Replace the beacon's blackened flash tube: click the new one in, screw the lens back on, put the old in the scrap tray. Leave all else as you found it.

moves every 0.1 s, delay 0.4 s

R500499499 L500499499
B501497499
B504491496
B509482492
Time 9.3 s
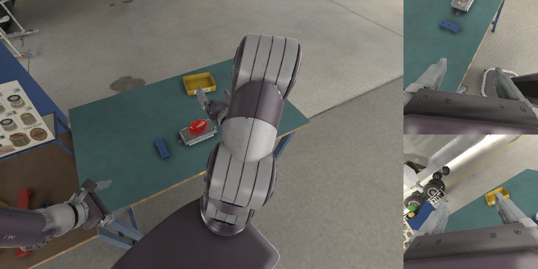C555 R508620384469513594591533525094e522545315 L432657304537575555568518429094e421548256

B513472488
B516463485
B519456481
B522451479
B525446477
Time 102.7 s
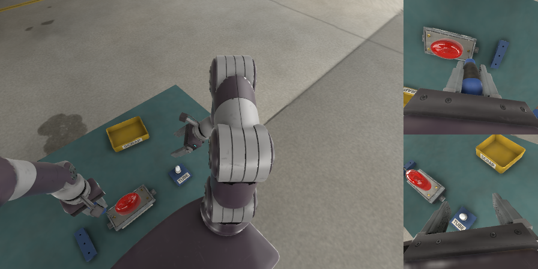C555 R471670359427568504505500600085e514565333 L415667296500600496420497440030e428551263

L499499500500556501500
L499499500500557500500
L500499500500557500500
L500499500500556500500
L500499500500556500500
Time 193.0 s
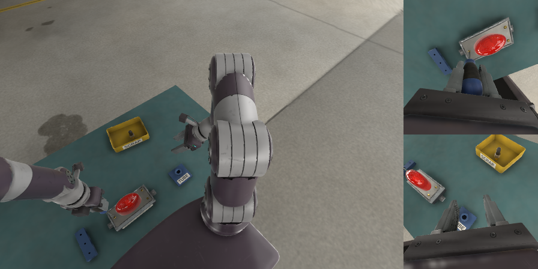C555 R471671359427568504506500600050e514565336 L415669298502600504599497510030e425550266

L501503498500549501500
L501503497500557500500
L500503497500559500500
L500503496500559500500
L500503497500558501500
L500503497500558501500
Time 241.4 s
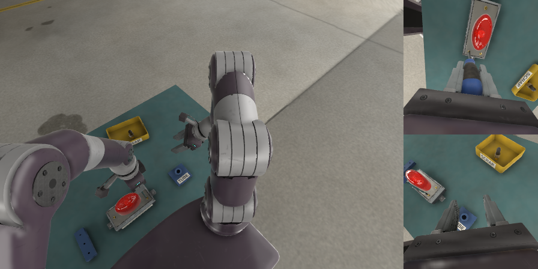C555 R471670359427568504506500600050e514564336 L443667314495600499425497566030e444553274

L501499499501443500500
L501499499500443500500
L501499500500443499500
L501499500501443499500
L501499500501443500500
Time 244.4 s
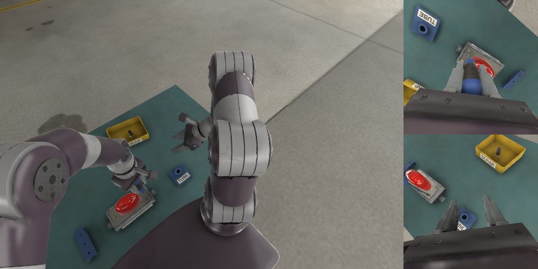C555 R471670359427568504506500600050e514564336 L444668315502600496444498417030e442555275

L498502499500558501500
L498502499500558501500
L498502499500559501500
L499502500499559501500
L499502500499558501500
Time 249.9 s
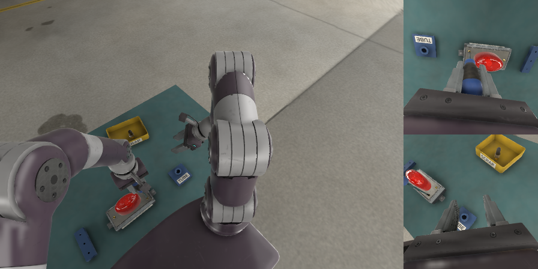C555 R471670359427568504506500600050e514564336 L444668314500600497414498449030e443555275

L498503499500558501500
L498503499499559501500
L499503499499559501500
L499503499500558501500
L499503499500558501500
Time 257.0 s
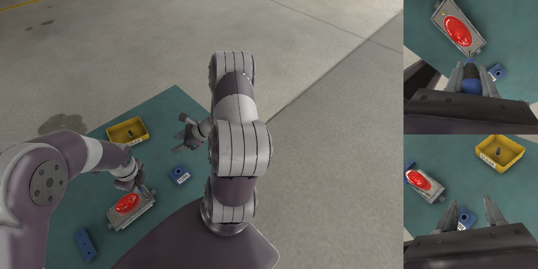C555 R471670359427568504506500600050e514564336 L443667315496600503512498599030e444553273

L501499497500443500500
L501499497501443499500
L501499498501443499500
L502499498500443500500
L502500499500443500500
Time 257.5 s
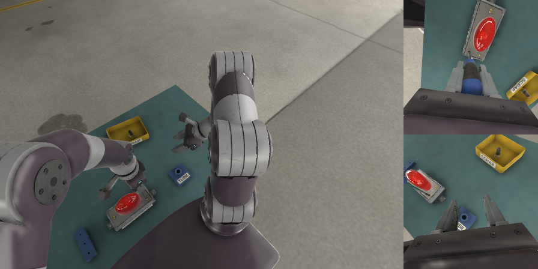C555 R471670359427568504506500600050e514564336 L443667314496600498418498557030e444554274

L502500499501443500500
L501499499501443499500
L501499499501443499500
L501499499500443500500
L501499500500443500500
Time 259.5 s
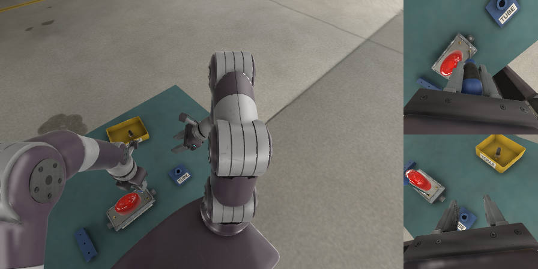C555 R471670359427568504506500600050e514564336 L444668316503600503596498471030e442554275

L500503497500549500500
L500503497500557500500
L500503496500558501500
L500503496500559501500
L499503496500558501500
L499503497499558500500
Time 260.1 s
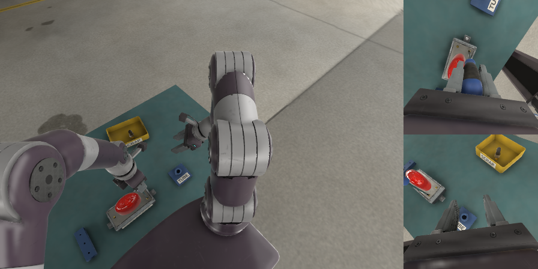C555 R471670359427568504506500600050e514564336 L444668316504600501573498432030e442554275

L498503497499558500500
L498503496500559501500
L499503496500559501500
L499503497499558501500
L498503498499558501500
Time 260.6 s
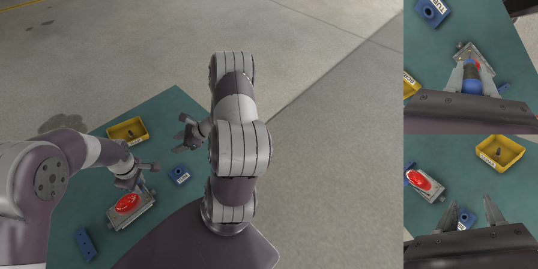C555 R471670359427568504506500600050e514564336 L444668315503600497473498404030e442555276

L497503498499559500500
L497503498499559501500
L498503498500558501500
L498503498500558501500
L498503499500558501500
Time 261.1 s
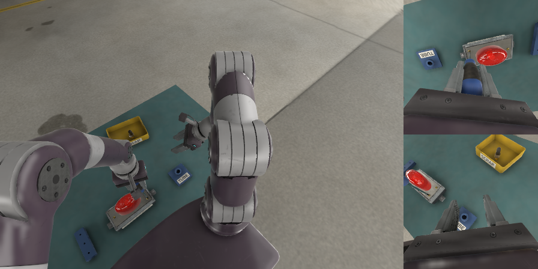C555 R471670359427568504506500600050e514564336 L444668314498600497402498479030e443555275

L499503499499558501500
L499503500499558501500
L499503499500559501500
L499503499500558501500
L499502499500554501500
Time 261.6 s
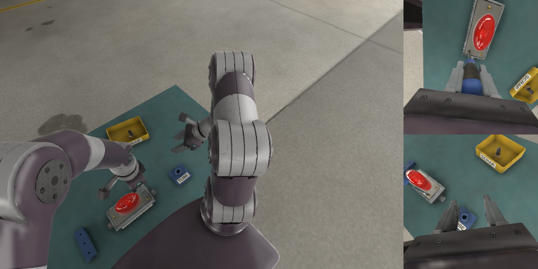C555 R471670359427568504506500600050e514564336 L443668315496600500436497577030e444554275

L499500499500535501500
L498497499500509501500
L498497498500478500500
L499497497500455500500
L500499496500445500500
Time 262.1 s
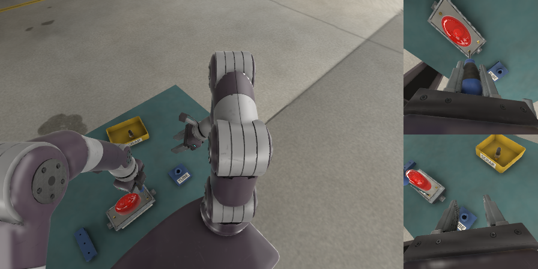C555 R471670359427568504506500600050e514564336 L443668316498600504532497595030e443553275

L500499497500443500500
L500499497500443500500
L501499497500443500500
L501500497500443500500
L501500497500443499500
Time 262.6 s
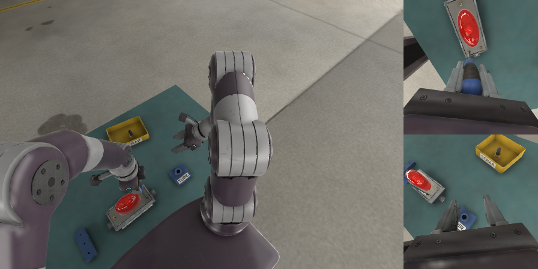C555 R471670359427568504506500600050e514564336 L443667315496600502470497595030e444553274

L502500497501443499500
L502500498501443500500
L502500499500443500500
L502500499500443499500
L501500499501443499500
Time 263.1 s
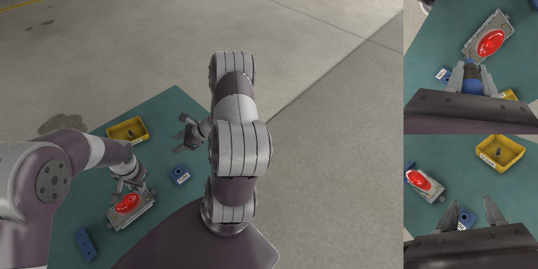C555 R471670359427568504506500600050e514564336 L443667314497600497402497517030e444554275

L501500499501443499500
L501500500501443500500
L501499500501443500500
L501499500500443500500
L500499500500443500500
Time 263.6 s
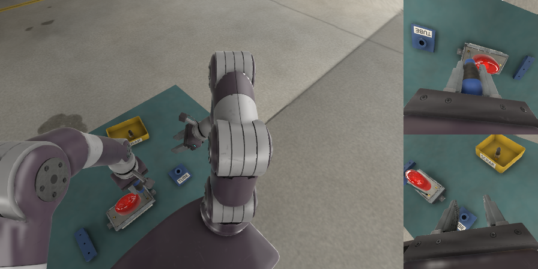C555 R471670359427568504506500600050e514564336 L444667314501600496439497421030e443554275

L499499500501443500500
L499499500501443500500
L499499500501443500500
L499500500501447500500
L499502500500467500500
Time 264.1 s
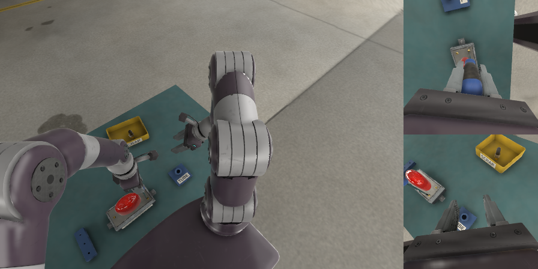C555 R471670359427568504506500600050e514564336 L445668315504600499542497409030e442554275

L500504499500489500500
L499503498500498500500
L499503498
hold
hold
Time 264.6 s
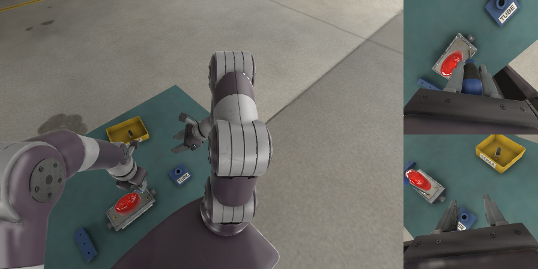C555 R471670359427568504506500600050e514564336 L444668316503600502596498471030e442554275

L500503498500525500500
L501504497500549501500
L501504496500557501500
L500504496500558500500
L499504496500558500500
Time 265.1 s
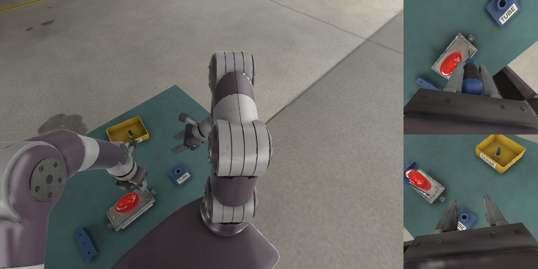C555 R471670359427568504506500600050e514564336 L444668316503600502594498467030e442554275

L499504496500559500500
L499504497499559501500
L499504497499558501500
L498504497500558500500
L498504497500558500500
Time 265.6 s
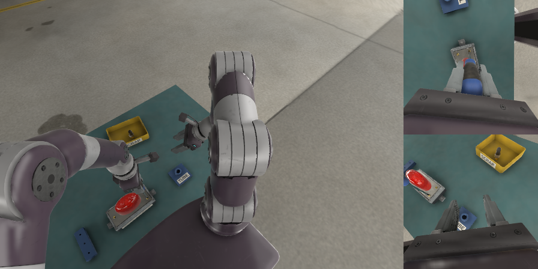C555 R471670359427568504506500600050e514564336 L444668315504600499517499401030e442554275

L498504497500558501500
L498504497499559501500
L498504498499559501500
L497504498499554501500
L498504497500534500500
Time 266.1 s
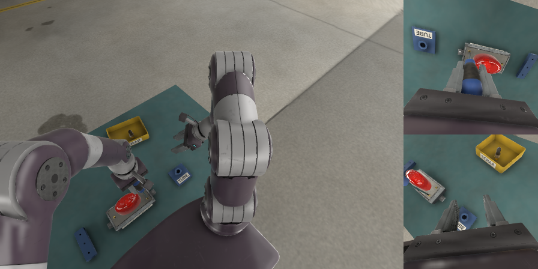C555 R471670359427568504506500600050e514564336 L444668315500600497420498439030e443555276

L498504497500513500500
hold
hold
L499504498499521501500
L498504498499541501500
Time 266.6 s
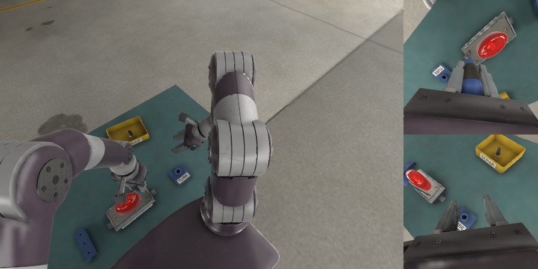C555 R471670359427568504506500600050e514564336 L443668314498600498402498519030e443554275

L498504498500548501500
L498504499499548501500
L498504499499549501500
L498504499500546501500
L498504498500530501500
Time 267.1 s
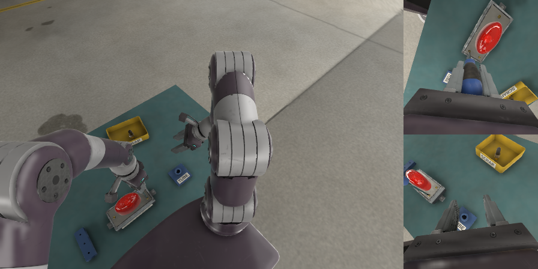C555 R471670359427568504506500600050e514564336 L443668315497600499416498554030e443554275

L498504498500513501500
hold
hold
L499503498499497501500
L499501498499492501500
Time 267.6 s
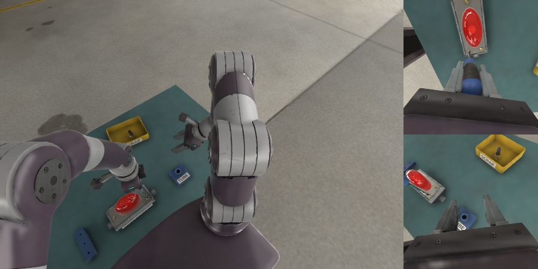C555 R471670359427568504506500600050e513564336 L443668315497600502469497595030e443554275

L499496498500493500500
L499489498
L499480498
L500475497500499500500
L498473494502493498500
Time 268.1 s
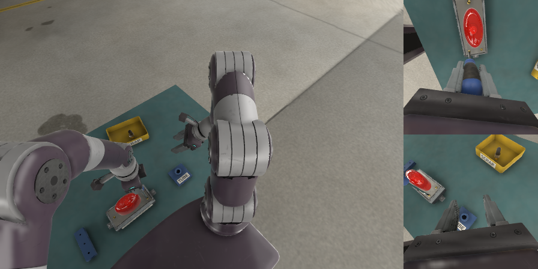C555 R471670359427568504506500600050e514564336 L443668315496600501463498593030e443554275

L495473491506486496500
L493473489509477492500
L492475489510471489500
L492480494509469486500
L494487500508469485500
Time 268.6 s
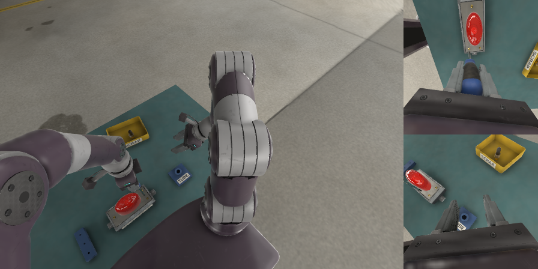C555 R471670359427568504506500600050e514564335 L442657313498600504455496589030e443548268

L496494506507469484500
R499498498501499500500 L497500510507469482500
R493490490503493499500 L497503512506470481500
R486480481505487499500 L498505512505471480500
R480472474507482499500 L498506511504472478500e490512506
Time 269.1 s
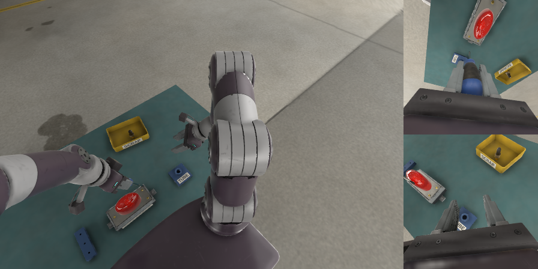C555 R471670360427568504506500600050e514564336 L439646312514596524414500550030e438540252

R476467469509479498500 L498507511504473477500
R474466467509478499500 L498508510503474475500
R474468466508477500500 L499508507502475475500
R471475466508476501500e486482481 L499506505501480479500
R469484467507477502500e483489489 L500505503500487484500
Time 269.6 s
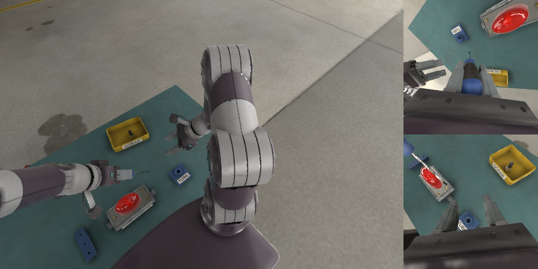C555 R464661351429570495484491598050e510558330 L437650319530584544406534498030e434545253

R474495473506480503500e484499497 L500503501500493491500
R481503481505483503500e487505502
R490503490503490502500e492504504
hold
hold
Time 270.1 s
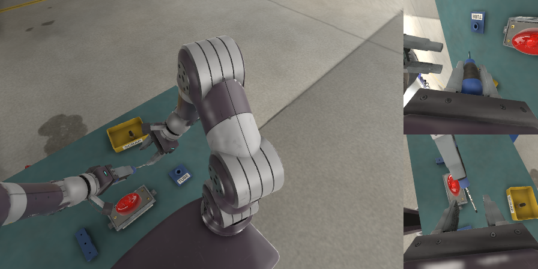C555 R449649334435572477446477581050e502547317 L437655323540570558432566468030e428554257

hold
hold
hold
R493507493500499501500
R487514488
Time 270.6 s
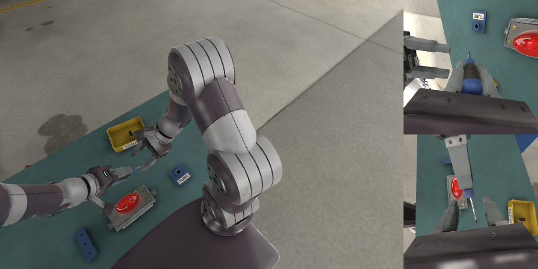C555 R445650331436572472437472573050e498548317 L437654323540570559433566467030e427554257

R485515489501499501500
R485515491
R487514493
R490511494
R494506496
hold
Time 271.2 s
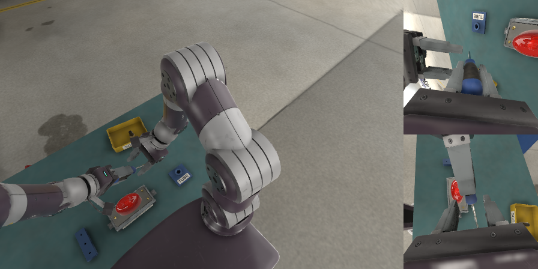C555 R441655327436571471436472572050e494552319 L437654323540570559433566467030e428554257

hold
hold
R500499499500500500460
R500499499500500500460
R501499499500500500460
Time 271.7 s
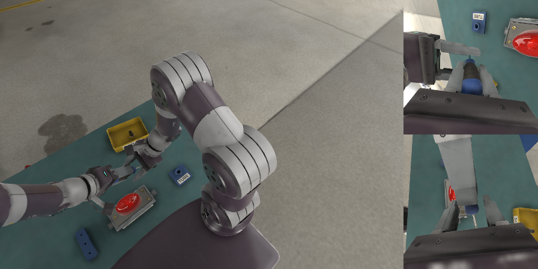C555 R436661325436571472436471572050e490556320 L437655323541570559433566467030e428554257

R501499499500500500490
R501499499500500500490
R501499499500500500490
hold
hold
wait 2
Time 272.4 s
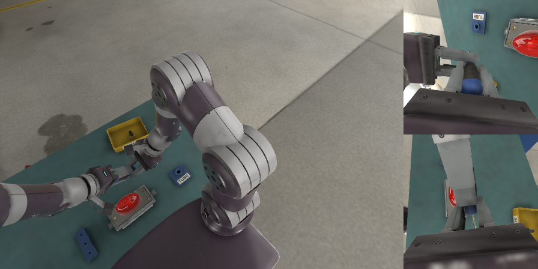C555 R436661325436571472436471572026e490556320 L437655323541570559433566468030e428554257

L500499499500500500540
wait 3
L498494494
L493485486
L488476479
L484470474
L484472475
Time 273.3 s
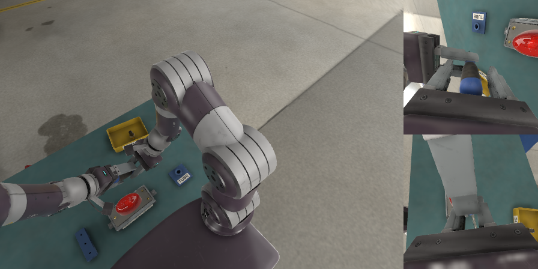C555 R436661325436571471436471572026e490556320 L437654323541570559433566467070e427554257

L488478480
R505502505 L493486488
R514506515
R523510526499503498500
R529514533496508493500 Le493490509
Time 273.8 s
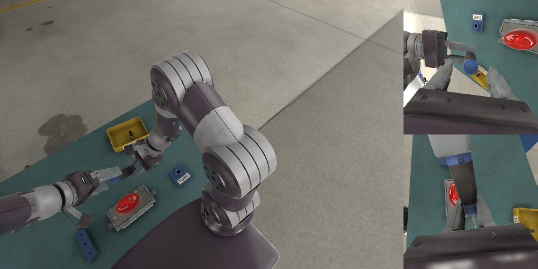C555 R436661325436571471436471572026e490556320 L429642312540570559433567468070e429545246

R532517536492514487500
R534518537489520482500
R535517537489525479500
R535517537491527478500
R534517537492528479500
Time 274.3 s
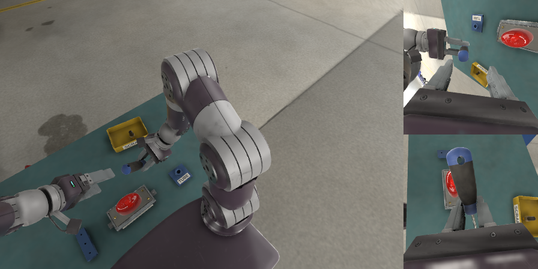C555 R445665335437573473439476576026e494559328 L428639309541570559433567468070e429543243

R534516537493529480500 Le495492506
R535516538494530481500 Le495492506
R535517538496531481500e503504510 Le496496505
R535516537498531482500
R535516537499531483500
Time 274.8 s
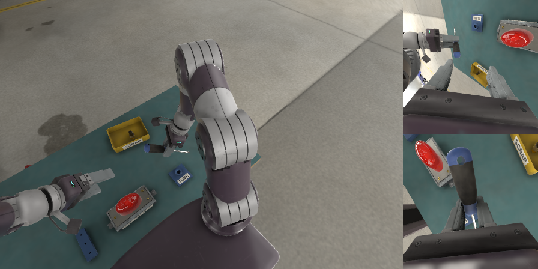C555 R463675356456588480477510597026e498561340 L428639309541570559433567468070e429543243

R534519537500532484500
R531524534502533484500
R524531526504529486500
R514539516504522489500
R506539506503515493500
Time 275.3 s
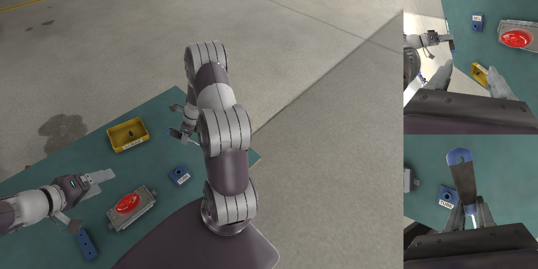C555 R483685376479597490538517591026e502567349 L428639309541570559433567468070e427542245

R502530501
R500518499
R500507498
R500501498501500500500
L500499498
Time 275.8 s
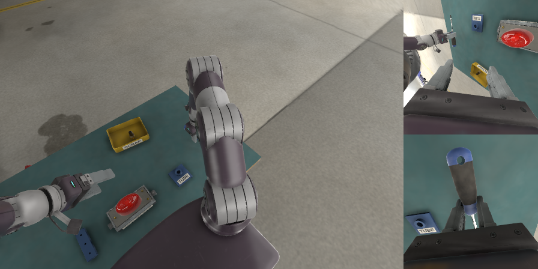C555 R494703388499600498577502564026e500583358 L428639309541570559433566467070e427542244

hold
hold
R500498499
hold
R500498499
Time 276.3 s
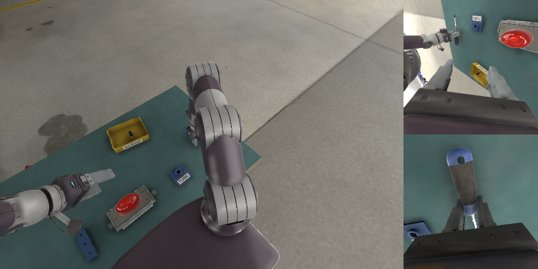C555 R494709388500600500578500563026e500588360 L428639309541570559433566468070e427541244

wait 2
R499506499501500500500
R499513500502499501500
R499513500
R500508499
R500503500
R500500499501500500523
hold
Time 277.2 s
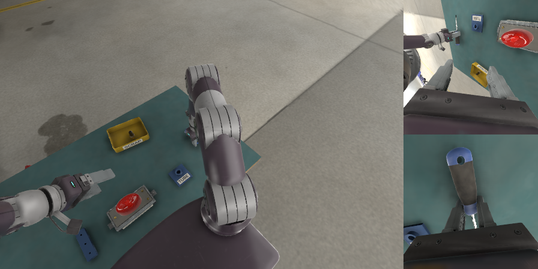C555 R493712388499600501577500564026e500590360 L428639309541570559433566468070e427541244

hold
hold
hold
hold
R500493499
